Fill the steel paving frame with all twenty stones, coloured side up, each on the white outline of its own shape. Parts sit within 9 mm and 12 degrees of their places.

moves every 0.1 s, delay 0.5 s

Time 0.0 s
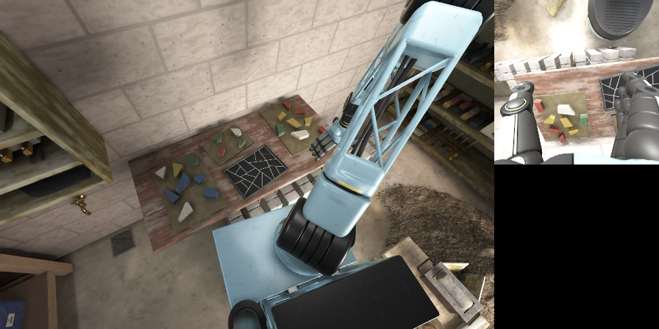C559 R606705399500600500405500468152t500408676i530590678m500590678r470590678e584534351

hold
B500500498
B500500492
B500500484
B500500476
B500500469
R501500499 B500500462
B500500455
B500500449
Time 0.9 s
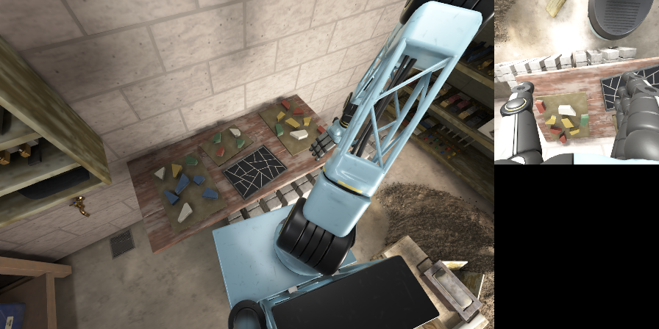C559 R606705399500600500405500468152t500408676i530590678m500590678r470590678e584534351

R501500500 B500500443
B500500438
B500500433
B500500429
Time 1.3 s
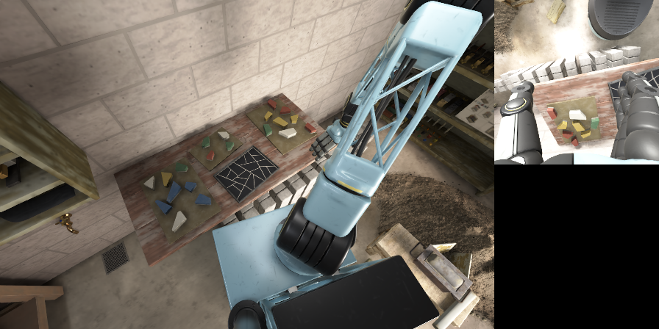C559 R606705399500600500405500468152t500408676i530590678m500590678r470590678e583534351

B500500426
B500500423
B500500422
B500500421
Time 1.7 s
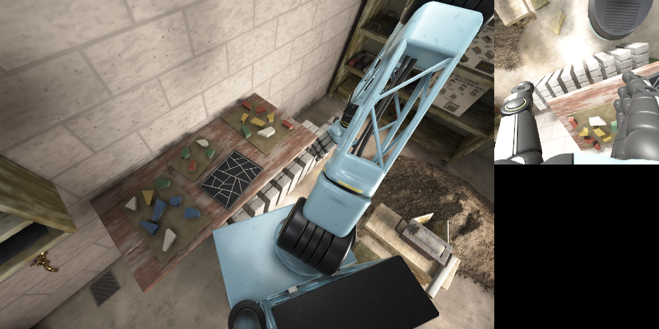C559 R606705399500600500405500468152t500408676i530590678m500590678r470590678e582534352

R500500499 B500500421
B500500422
B500500424
R500499500 B500500426
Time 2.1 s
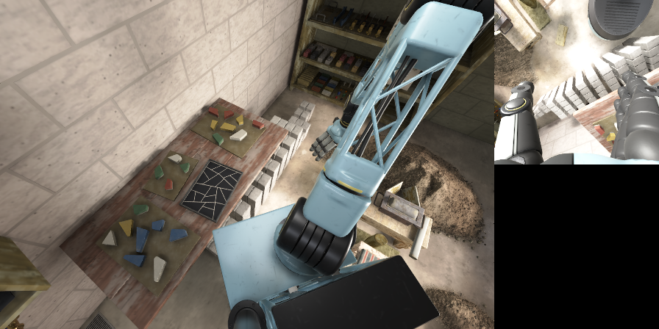C559 R606705399500600500405500468152t500408676i530590678m500590678r470590678e582534352

B500500428
B500500432
R499500500 B500500437
B500500443
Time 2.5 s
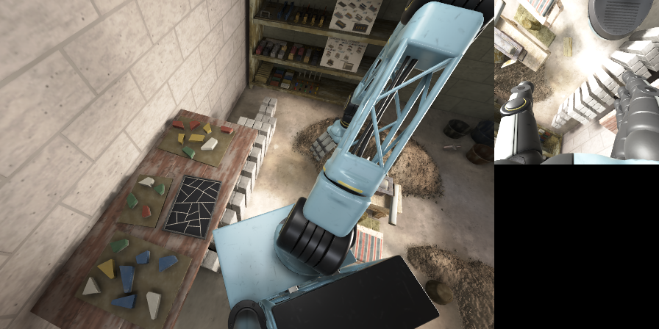C559 R606705399500600500405500468152t500408676i530590678m500590678r470590678e582534352

B500500448
B500500454
B500500461
R499500500 B500500468
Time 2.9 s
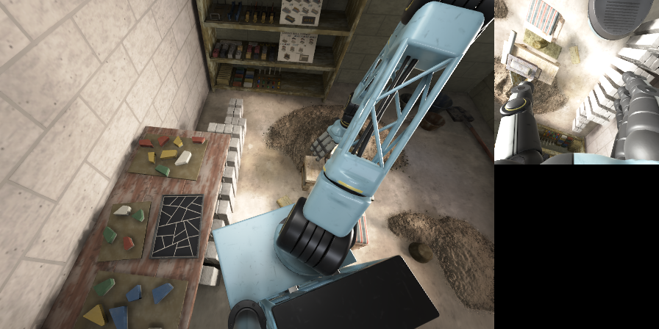C559 R606705399500600500405500468152t500408676i530590678m500590678r470590678e583534351

B500500476
B500500483
R499500501 B500500491
B503500497
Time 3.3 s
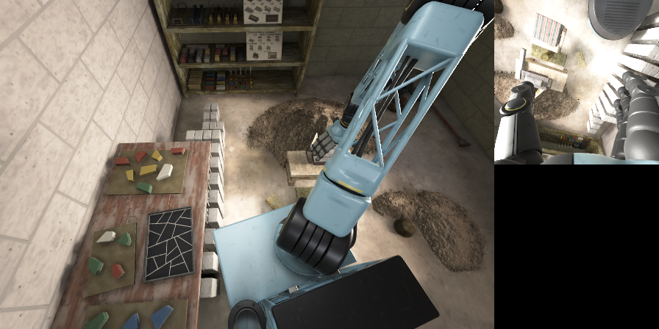C559 R606705399500600500405500468152t500408676i530590678m500590678r470590678e583534351

B513500501
B528500501
B541500501
B551500500
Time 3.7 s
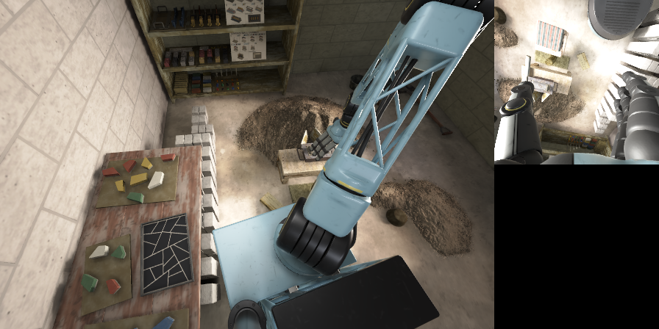C559 R606705399500600500405500468152t500408676i530590678m500590678r470590678e584534351

B557500500
B560500500
B558500500
B553500500
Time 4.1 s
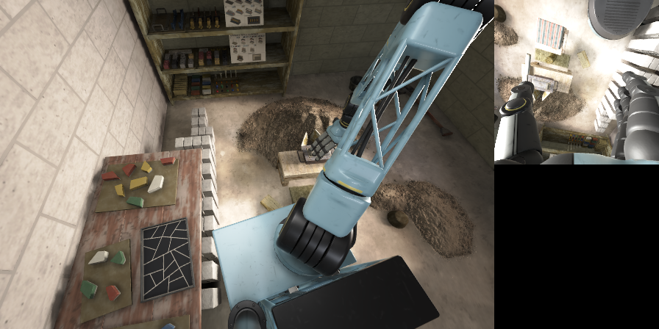C558 R606705400500600501405500468152t500408676i530590678m500590678r470590678e585534349

B544500500
B532500501
R500499498 B517500500
B505500502
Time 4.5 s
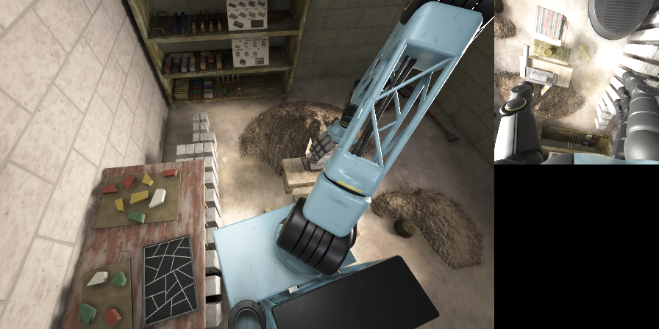C559 R606705399500600500405500468152t500408676i530590678m500590678r470590678e585534348

B500500509
B500500519
B500500529
R498500502 B500500538
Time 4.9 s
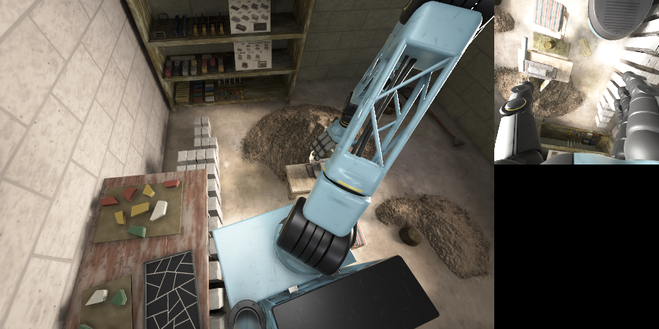C559 R606706399500600500405500468152t500408676i530590678m500590678r470590678e585534349

B500500547
B500500555
B500500561
R499500500 B500500566
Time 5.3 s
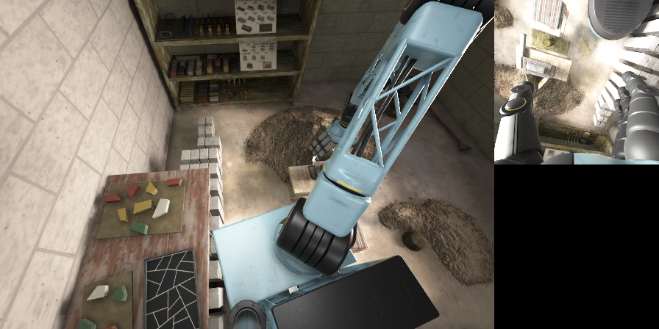C559 R606705399500600500405500468152t500408676i530590678m500590678r470590678e585534350

R499500500 B500500571
B500500575
R499500500 B500500576
B500500576
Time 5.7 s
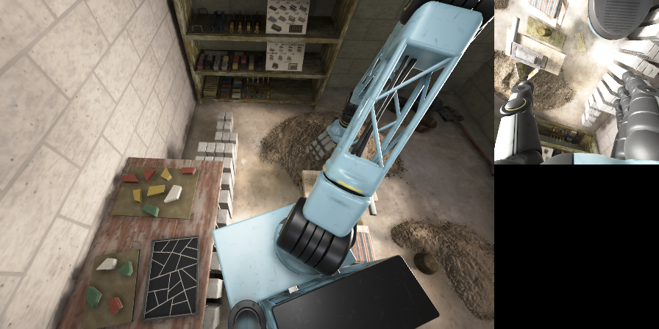C559 R605705399500600500405500468152t500408676i530590678m500590678r470590678e586534350

B500500575
B500500573
B500500570
B500500565
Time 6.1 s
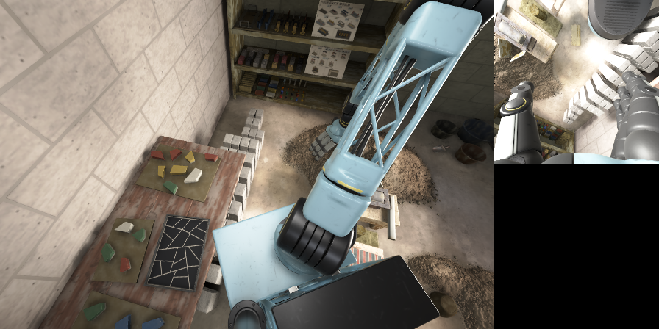C559 R605705400500600500405500468152t500408676i530590678m500590678r470590678e587534350

B500500559
B500500551
B500500543
R501500499 B500500535
